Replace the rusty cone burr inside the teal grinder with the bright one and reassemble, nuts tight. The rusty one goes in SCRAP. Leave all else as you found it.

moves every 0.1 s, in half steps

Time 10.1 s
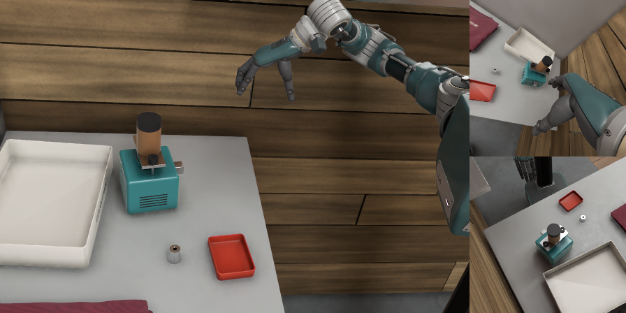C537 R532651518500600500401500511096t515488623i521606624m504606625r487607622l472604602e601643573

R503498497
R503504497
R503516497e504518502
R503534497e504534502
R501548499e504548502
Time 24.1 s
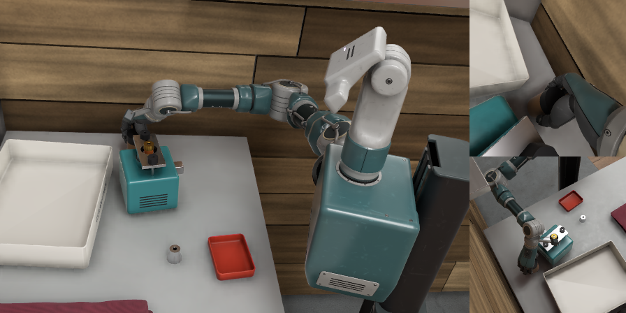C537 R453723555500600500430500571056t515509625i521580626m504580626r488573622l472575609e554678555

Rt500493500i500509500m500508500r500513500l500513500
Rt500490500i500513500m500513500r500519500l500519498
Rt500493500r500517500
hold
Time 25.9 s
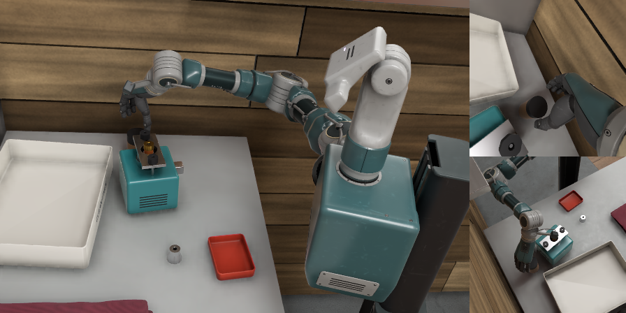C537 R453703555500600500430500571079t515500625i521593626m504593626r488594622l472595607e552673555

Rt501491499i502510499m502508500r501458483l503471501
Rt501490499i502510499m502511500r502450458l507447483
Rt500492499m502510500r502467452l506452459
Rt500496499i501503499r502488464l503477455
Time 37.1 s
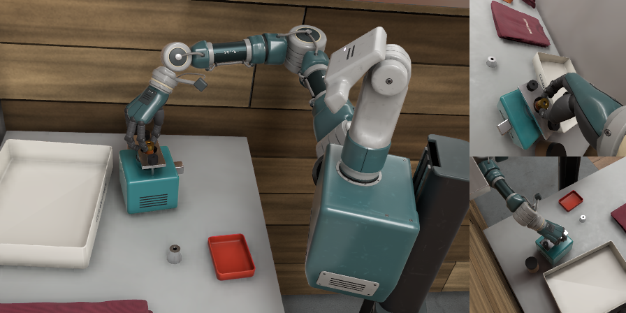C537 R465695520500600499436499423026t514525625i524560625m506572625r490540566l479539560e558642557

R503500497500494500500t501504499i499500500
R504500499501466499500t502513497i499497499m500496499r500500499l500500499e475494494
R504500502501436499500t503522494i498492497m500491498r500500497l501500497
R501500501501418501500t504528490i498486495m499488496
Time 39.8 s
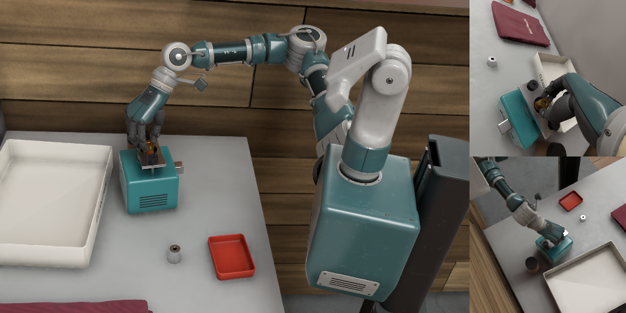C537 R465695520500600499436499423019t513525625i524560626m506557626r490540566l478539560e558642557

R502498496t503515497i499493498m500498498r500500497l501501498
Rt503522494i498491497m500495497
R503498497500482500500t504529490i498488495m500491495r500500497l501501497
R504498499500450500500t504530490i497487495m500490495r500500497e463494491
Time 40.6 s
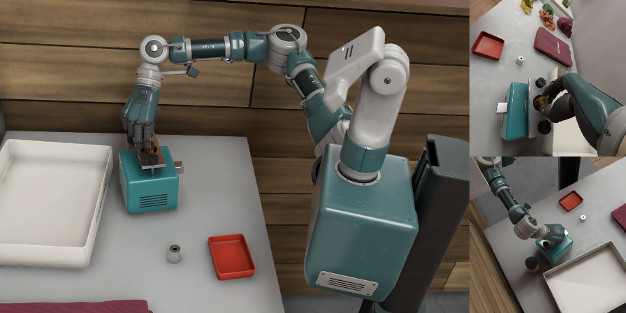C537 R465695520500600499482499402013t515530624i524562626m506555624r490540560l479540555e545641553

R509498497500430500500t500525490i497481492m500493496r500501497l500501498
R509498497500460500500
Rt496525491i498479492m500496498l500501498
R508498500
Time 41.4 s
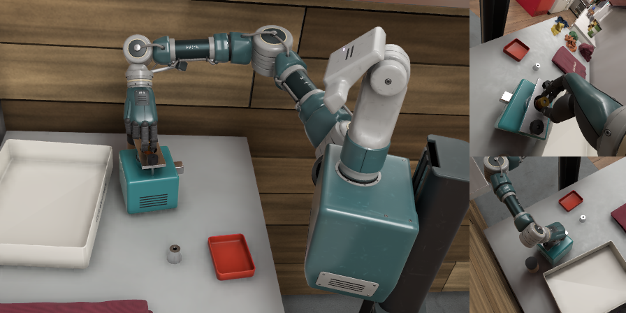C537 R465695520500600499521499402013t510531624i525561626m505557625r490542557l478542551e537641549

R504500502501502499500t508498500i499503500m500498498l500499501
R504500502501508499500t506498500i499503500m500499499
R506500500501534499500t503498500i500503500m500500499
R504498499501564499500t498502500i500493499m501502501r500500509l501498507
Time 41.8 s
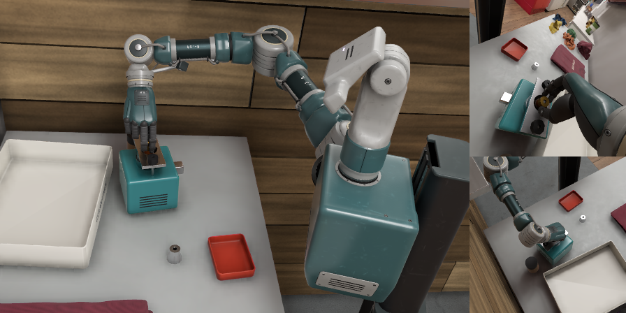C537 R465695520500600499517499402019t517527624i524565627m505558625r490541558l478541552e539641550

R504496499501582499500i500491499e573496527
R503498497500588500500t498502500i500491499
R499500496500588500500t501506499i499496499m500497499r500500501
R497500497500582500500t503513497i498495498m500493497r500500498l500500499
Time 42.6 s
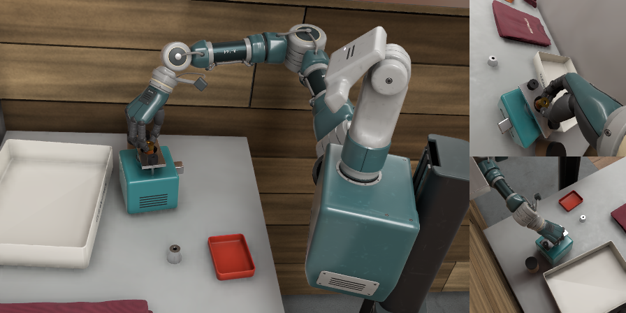C537 R465695520500600500437500422016t513528624i525560625m506558624r490540562l479539556e558641556

Rt508519494r500500497l500500498
R502498493500476500500i498491497r500500497l500500498e483516500
R503498494500432500500
R503498494500396500500t508519494r499501497l500501498
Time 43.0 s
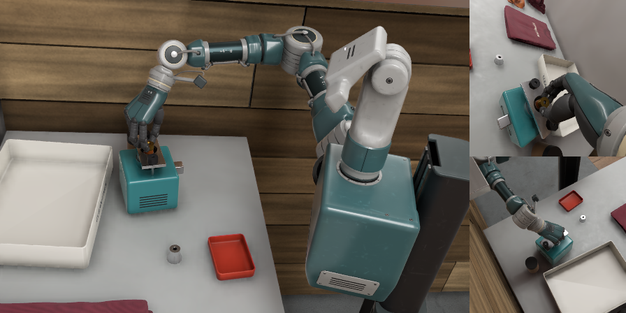C537 R465695521500600500452500412015t516529624i525561626m505557624r491540559l479540553e554643556

R504498493499380501500
R507498493499376501500t502518494i497489496m501497499l500501498
R510498496499376501500e397492449
R509498497499402499500m500498499r500501499l500501499e420490454
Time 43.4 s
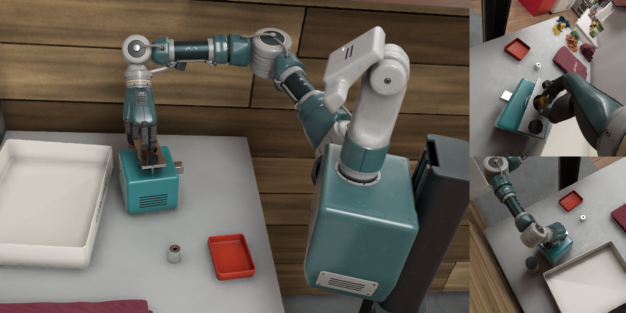C537 R465695520500600500532500405015t519529624i524562626m506556624r490541557l478541551e535642548

R509498497499446499500
Rt500518495r500502499
hold
hold
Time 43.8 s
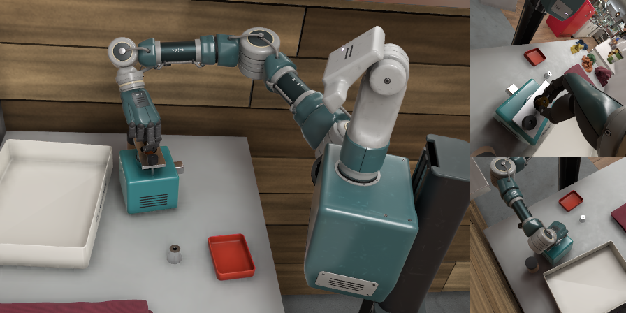C537 R466695519500600499553499415015t517529624i523562626m505556624r490543556l478542551e530642545

R506500500501454499500
R507500502501408501500
R507500502501382501500e440488452
R507502504500382500500t503515496i499490497m501497499e455460449
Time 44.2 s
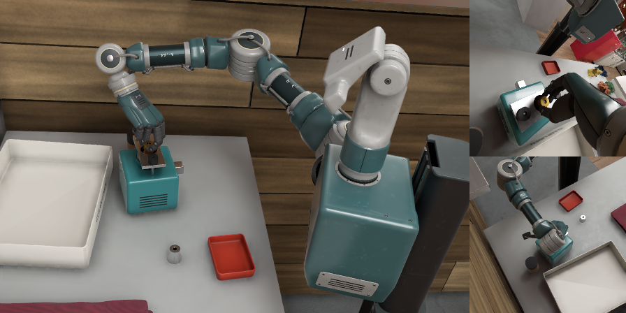C537 R466695519500600500581500442015t516530624i523562626m505557624r490543556l478542551e522641540

R506502506501382499500t503517495i499489497m501496499e464448451
R505502509501382499500t503518495e482456467
R504502510501380501500e498470486
R501502510501380501500t504518494m500495498e511476500
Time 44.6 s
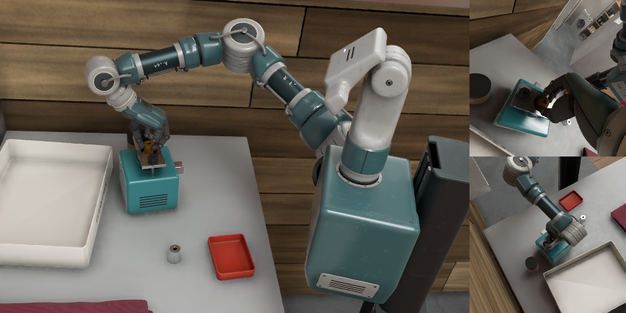C537 R467695520500600500596500529015t515529624i524561626m506558624r490543556l478542551e519632533

R500502508501382501500e522478509
R497502508501382501500
R497502508500382503500t507519494
R494502506500382503500
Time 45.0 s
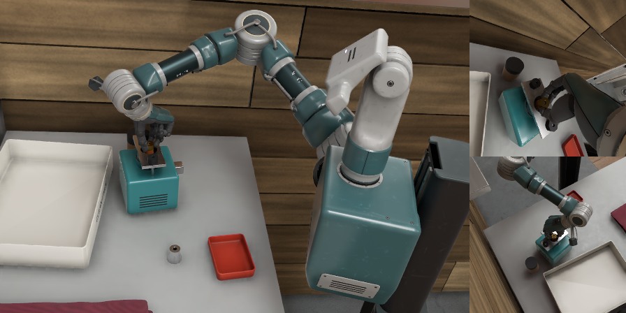C537 R467695521500600500545500589015t514528624i524560626m506557624r490543556l478542551e525628537

R494502503500382503500e567494544
R493502501500380503500m500498499
R493502498497380503500
R492500497497382503500e596552563
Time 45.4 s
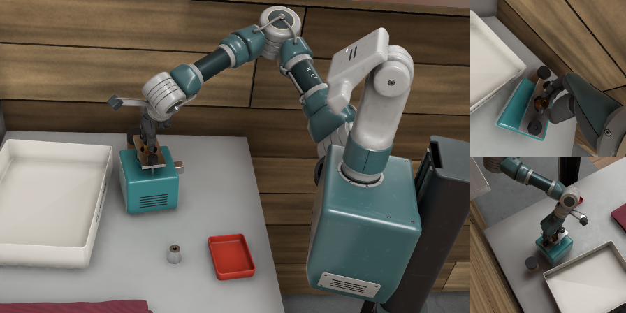C537 R466695521500600500476500597015t516527625i524560626m505556623r490543556l478542551e540629547

R492500494498382504500e600562559
R493500493500382506500e601558548
R495498491500386506500e590548533
R496498490498392504500
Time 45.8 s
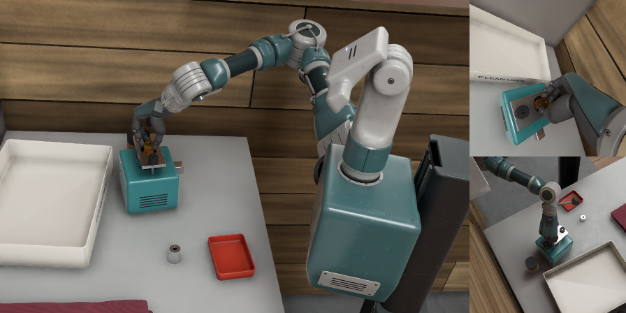C537 R466695522500600500409500542015t517528624i524560626m505556624r490543556l478542551e558639556

R496498490498422504500
R496498490498462504500
hold
Rt504520494m501499500
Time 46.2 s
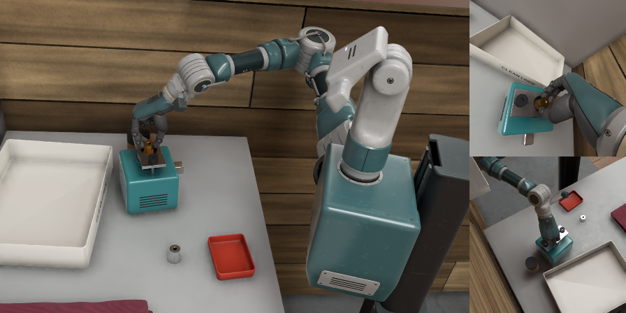C537 R465695522500600501400500508015t517528624i524560626m505556624r490543556l478542551e564643558

hold
Rt503513497i499494498m500499500
Rt501503500i500499500
R499498490497498500500t500499500i500501500m500501500
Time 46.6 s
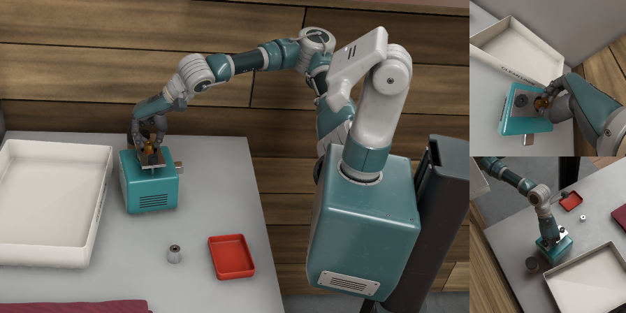C537 R465695522499600501400499508016t516527625i524560626m506556624r490543556l478542551e564643558

Rt501499500i500502500m500502500
R500498492499510501500t502499500i500503500m500503500
R503498494500546500500t502500499i500503500m500502499e482506498
R504498499500582497500t501497499i500508500m500508500r500499502l500499501e454502492
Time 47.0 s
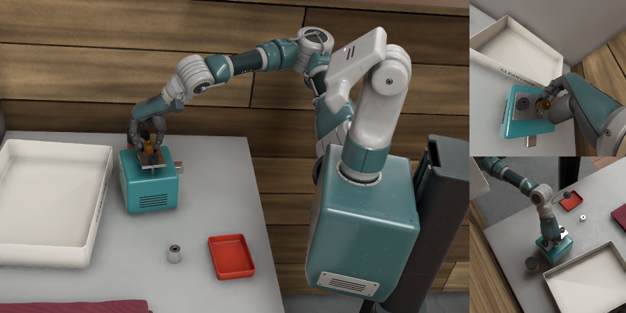C537 R465695520499600500401499512022t516523625i524563626m505559624r490543556l478542551e562643557

R504500502500606497500t499497500m500510501r500497503l501497503
R503498500501612499500t499499500m501509501r500499505l501498505
R503496497501614499500t499502500i499501500m501504501r500499503
R503498497503614497500t499503500r500500502l500500502e401456451
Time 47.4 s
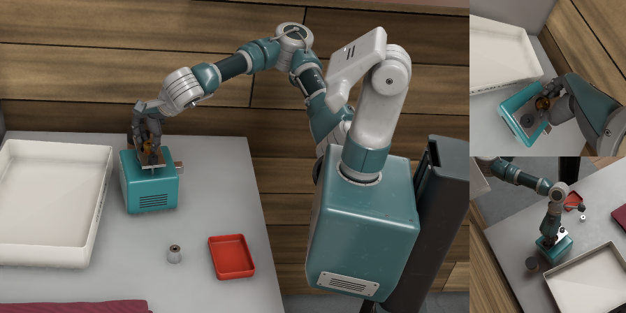C537 R465694521499600499440500580033t516522624i524570626m506570625r490541561l479539555e546639553

R504498499503616497500m500499500r500500502l500500502
R503498500503616497500r500500502e414468444
R504500499500616497500r500500502e422470441
R501498499500616497500r500500502l500500502e432466440
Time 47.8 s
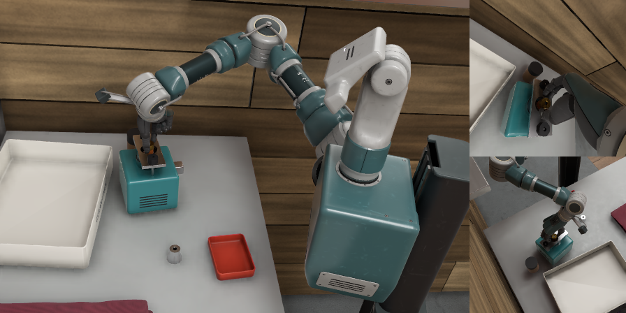C537 R466695521499600500515500599030t515524625i523569626m506569625r490541563l478539557e529632542

R503496497503614497500r500500502e442474445
R503498497503614497500r500500502e453492456
R501498499501614499500l501500501
R501500499500614500500r500499501
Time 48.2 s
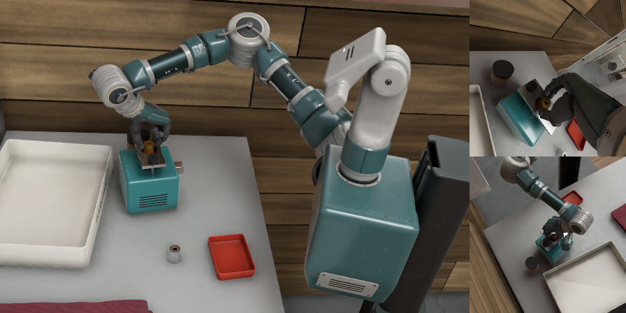C537 R466694521500600501581499559030t515524625i523569626m506569625r490541565l478539559e520629533

R501498499500614500500e483520494
R503498497501614499500
R502498496501614499500
R502500496500614500500
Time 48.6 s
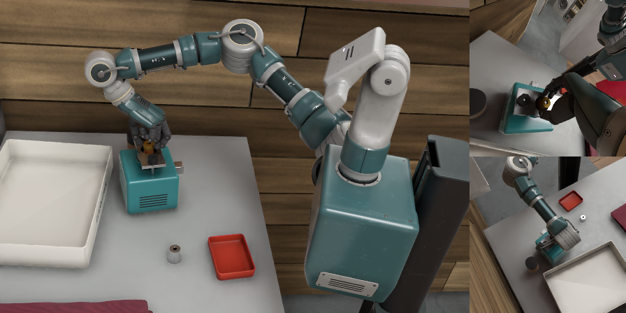C537 R466694520501600501599499484030t515524625i523569626m506569625r490540566l479539559e518633534

R502498496500614500500
R503496497500614500500
R504498496500612500500
R503498494500614500500t500503500i500496500m500498500
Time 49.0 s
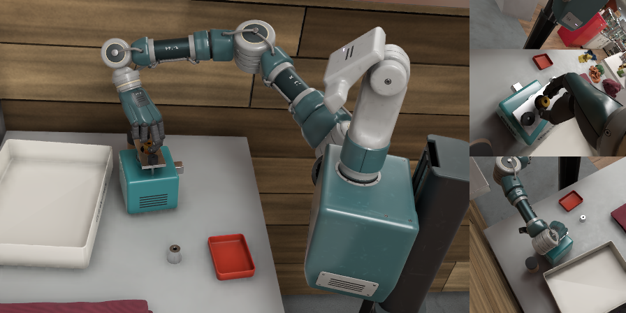C537 R466694520501600500559500419030t515524625i523569626m506569625r490540566l479539559e528636542

R500500494500614500500t500506500i500494500m500495500
R500500494500614500500i500494500e594516552
R500500494500612500500t500505500i500494500m500495500
R500498494500606500500t500500499i500498499m500495500e592524539
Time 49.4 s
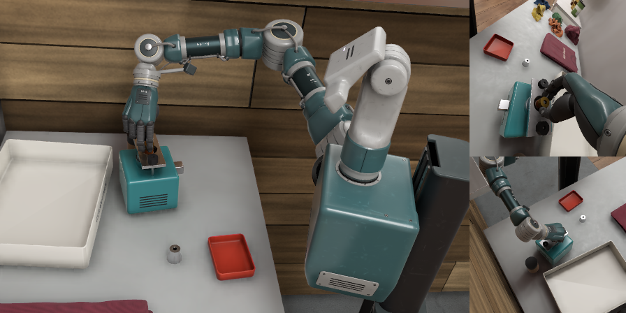C537 R465695520501600500484500401021t514528625i524563626m506564625r490540566l479539559e546638552

R500498494499570501500i500499499m500495500
R502498493500530503500m500495500
Rm500495500
Rm500499500
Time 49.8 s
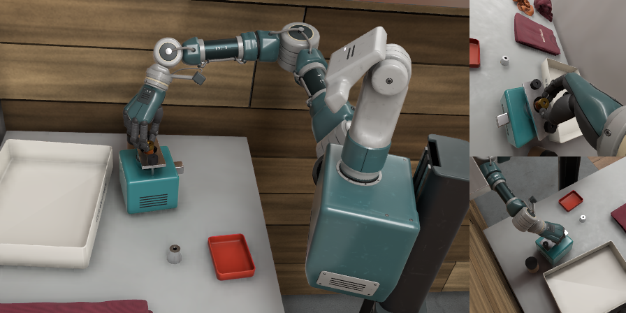C537 R465695520500600499454499411020t514525624i524562625m506558625r490540566l479539559e554640555

Rt502509498i500497499m500498498r500500499l500500499
R503500497501476501500t502516496i499494498m500496497r500500497l500500497
R506500497501434501500t503519495i499493498m500494497
R504500496500400500500r500500497
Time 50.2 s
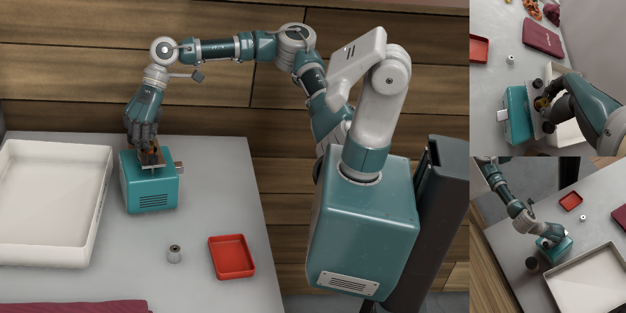C537 R465695520500600500471500404017t514528624i524561625m506558625r490540563l479539557e550640554

R504500496500386500500t502516496i499493498m499493497r500500497l501501498
R506500497500386500500l501501498
R507500499501386501500r500500497l501501498
R506500500501386501500t501515496l500500498e419494447
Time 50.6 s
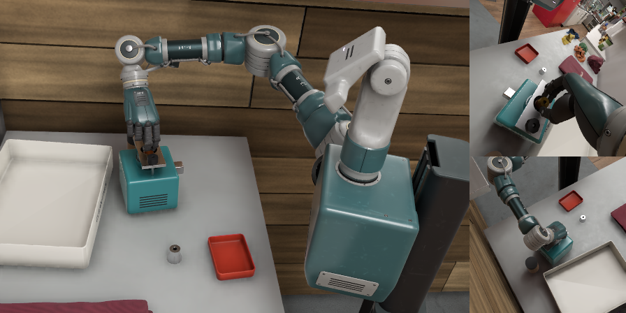C537 R466695520500600499538499408016t515529624i524561625m505557624r490540561l479540555e531641546

R507500502500386500500t500510498i499495499m501496499r500501497l500500498
R506500503500386500500t501511497i499494498m501496498l500500498
R504502504501386501500t501510497i499495498l500501498e457472455
R504502504501386501500t501512497i499494498r499501499e471454458
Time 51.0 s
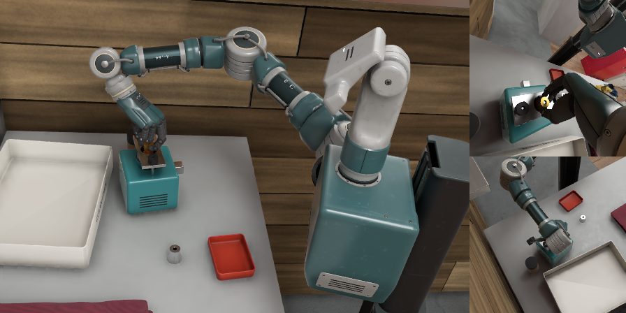C537 R466694519501600499592499462016t514529624i524561625m506558625r490541558l479540552e520638537

R503502506501386501500t502513497i499493498m500493498
R501502507501386501500t503515496i499492498m499493497r500501499l500501499e498470486
R501502507500386503500r500501499
R500502506500386503500
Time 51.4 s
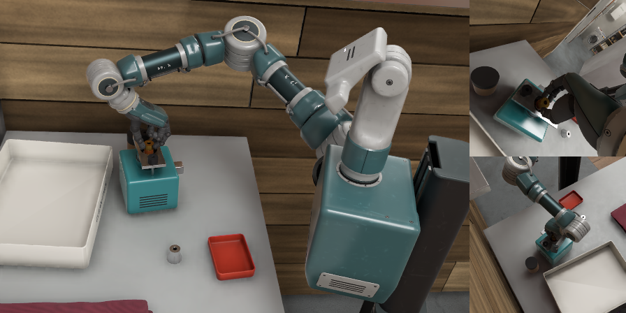C537 R467694520500600500588500547016t512528624i524560625m505558624r490542556l478542551e519630533

R498502504500386503500t504516496i499494498r500501499e532480519
R498502504500386503500
R497502503500386503500
R497502503500386503500e564494541
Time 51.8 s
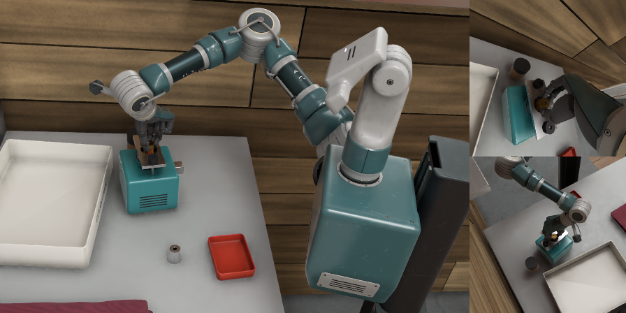C537 R466694521501600500529499596016t512527624i524560624m505557624r490543556l478542551e527627538

R496502501498386504500
R496502498497386503500m501496498
R496502496497386503500e593546563
R494500494498384504500
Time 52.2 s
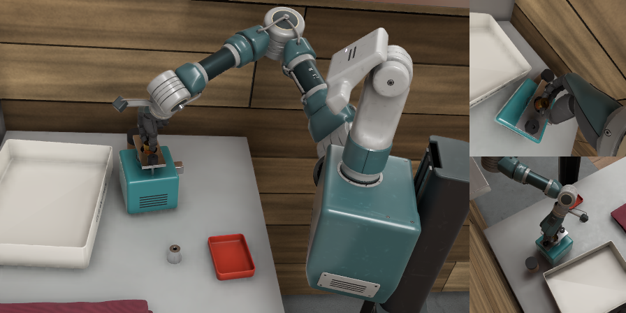C537 R466694521501600500463500593016t513527624i524559624m506557624r490543556l478542551e543630548

R496500493497384506500
R496498490497386506500t502509498i499497499m500498500
R496498490497392506500t499500500i499500500m499500500
R497498491497410506500t500499500i500501500m500501500
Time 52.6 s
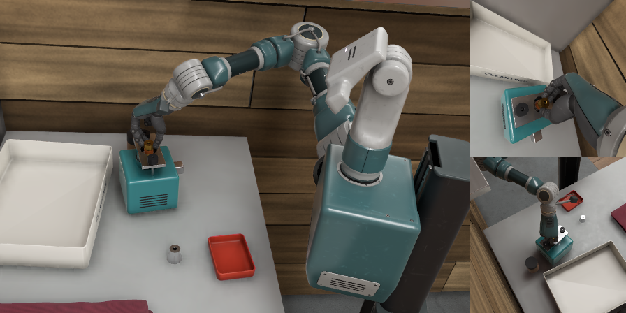C537 R465694522501600500405501532017t513526624i523560624m506557624r490543556l478542551e560641557

R500498492498446504500t500499500i500502500m500502500e532516508
R502498493500494503500t500499500i501502500m500503500
R503496494500548500500t500498500i500503500m500503500e482500498
R504498499499586499500t502497499i500506500m500508500r500500503l500499503
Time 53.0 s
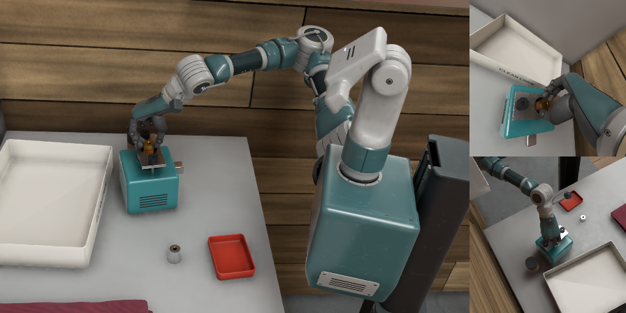C537 R465694521500600500402500521023t513524625i524562624m506561624r490543556l478542551e561642557

R503498500500606500500t502498500i500506501m501508501r500499503e430472478
R503498500501612499500t502501500m500507501r500498507l501498506
R504496499501614499500i500502501m500503501r500499504l500499504
R504498499501616499500i500501500r500500504l500500503e402460449
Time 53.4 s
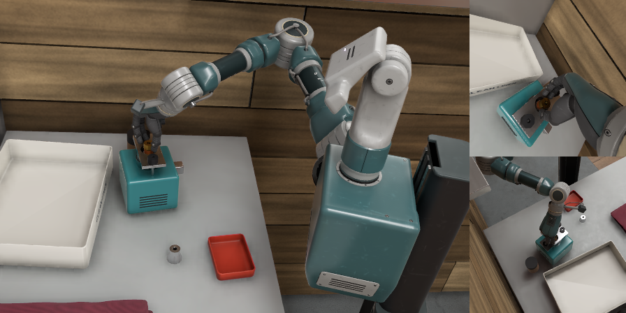C537 R465694521500600499435500576031t515523624i524568625m506569625r490541561l478540555e546636552

R504498499503616497500t500501500r500500502l500500502e408458444
R501498499503616497500r500500502
R501498499503616497500r500500502e422488447
R503500497500616497500l501500501e433486447
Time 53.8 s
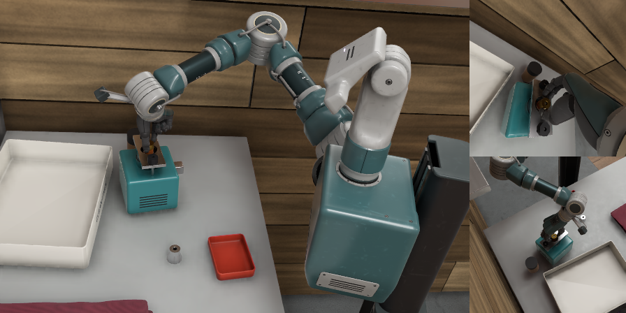C537 R466694521499600500518500598030t515524624i524569625m506569625r490541564l478540558e529630541

R503498497500614497500e446480449
R503496497501614499500r500499501
R501496499501614499500l500499501
R501498499501614499500e472522485
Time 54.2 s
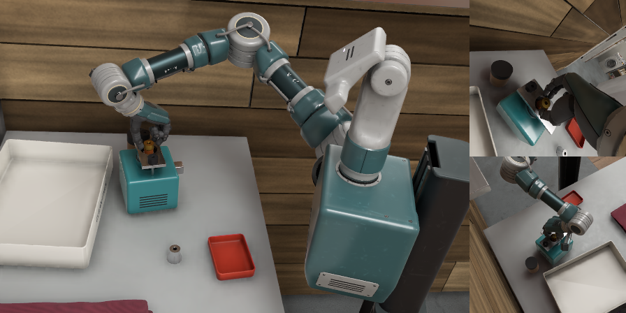C537 R466694521500600500582500557030t515524624i524569625m506569625r490540566l479539559e520630533

R501498499501614499500
R503498494501612499500
R504498496501612499500e507520516
R503498497501614499500
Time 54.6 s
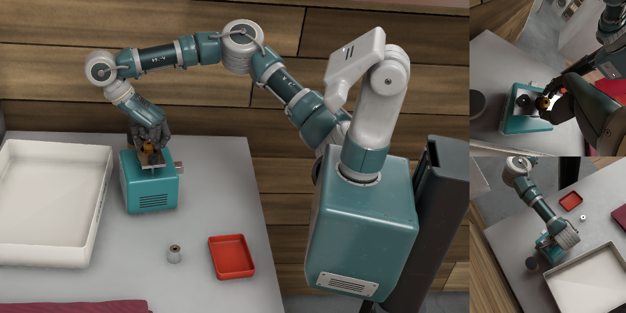C537 R466694520501600500598499482030t515524624i524569625m506569625r490540566l479539560e518633534

R500498497500614500500
R502498496500614500500
R502498496500614500500
R503500494500614500500t500504500i500497500m500496500
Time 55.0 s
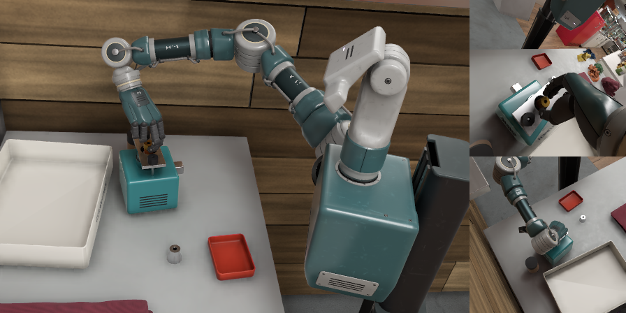C537 R466694520501600500557500418030t515524624i524569625m506569625r490540566l479539560e528635542

R503500494500612500500t500505500i500495500m500495500e588522557
R500500494500612500500t500505500m500495500
R500500494500614500500t500505500i500495500m500495500
R500500494500604500500t501500500i500495500m500495500e590518536
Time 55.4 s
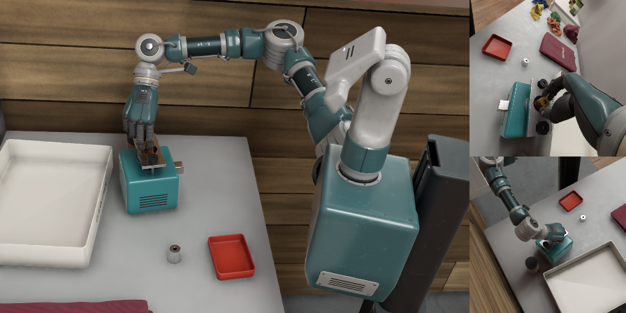C537 R465694520501600499482500402021t514528625i524564625m506563626r490540566l479539560e546638552

R502498493500566503500i500499500m500495500
Ri500501500m500495500
Rt501504499i499498499m500499499
Rt501512497i499495499m500498498r500500499l500500499
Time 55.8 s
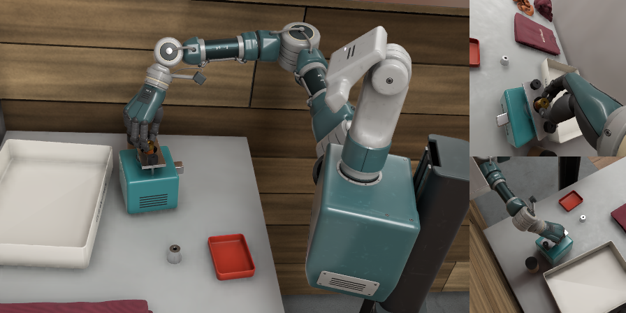C537 R465694520500600499454499411021t514525625i524563625m506559626r490540566l479539560e554640555

Rt502518496i499492498m500495497r500500497l501500497
R504498496500472500500t502521495i499492498m500493497
R504498496501430499500r500500497l501501497
R506500494503398500500t503518495i498491497r500500497l501501497
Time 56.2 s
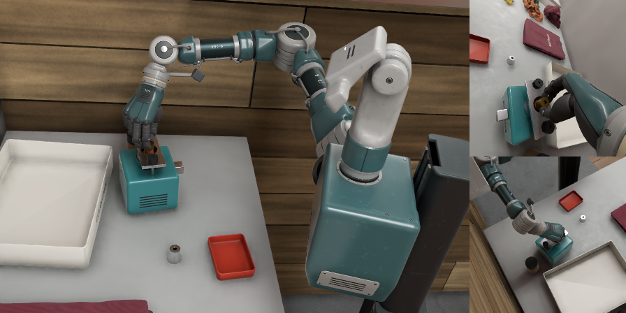C537 R465694520500600499473499404016t514529625i524561625m506559625r490540563l479539557e549640554

R506500494501386501500
R507500496499384501500r500500497l500500498
R507500499500384500500e406500448
R506500500500386500500r500501497l500500498
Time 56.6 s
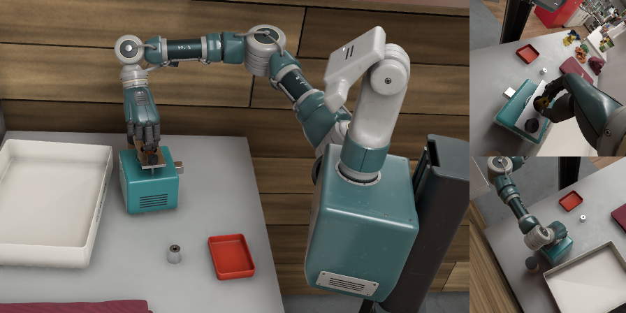C537 R466694519500600499549500413016t515529625i523561625m506558625r491540559l479540554e531640545

R507500502500386500500
R506502503500386500500e445488453
R506502503501386501500i499490497r499501498l500501499e459464454
R504502504501386501500e471454458
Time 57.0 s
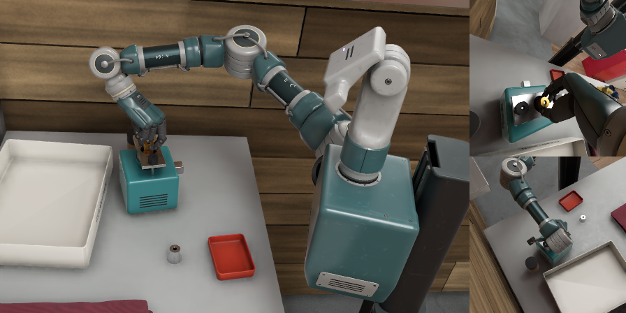C537 R466694519500600500596500473016t514529625i523561625m506559625r490541557l479540552e520637536

R503502506501386501500
R503502506500386500500e499474487
R501502507500386503500r500502499l500501499
R500502506500386503500
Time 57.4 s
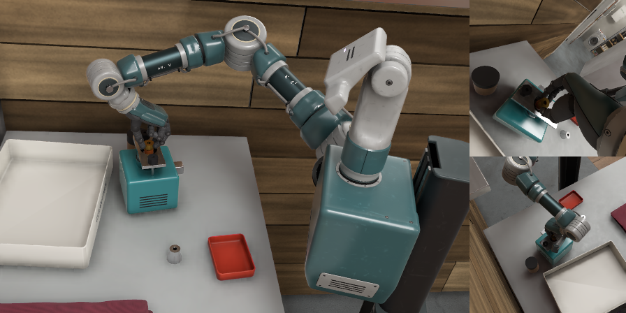C537 R467694520501600500587499549016t513528625i524560625m506558625r490542556l478541551e519630533

R498502504500386503500e531480518
R498502504500386503500
R497502503500386503500t505519494i499493497
R496502501498386504500e565494543
